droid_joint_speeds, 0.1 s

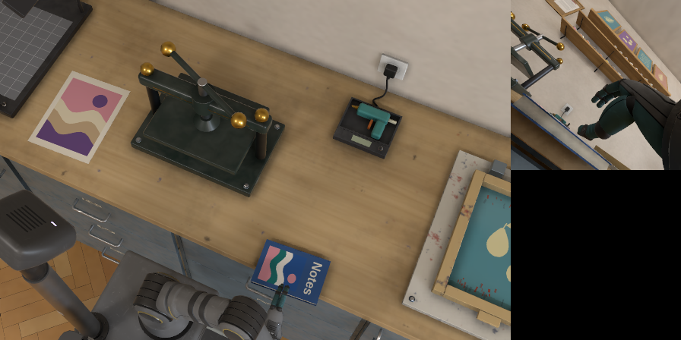R joints 86 51 -11 123 -96 -115 6, 229 -257 920, 93 9 -36, 36 2 93, 46, tips 13 10 104, 18 68 105, 4 69 105. Torso joints 533. Camera -242 -388 2645, 40 18 -90, 42 -91 1

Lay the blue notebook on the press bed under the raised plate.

[0.59, 0.92, 0.73, -0.60, -0.31, 0.03, -0.23, 0.43, 0.000, 0.000, 0.000, 0.000, 0.000, 0.000, 0.000, 0.000, 0.000, -0.002]
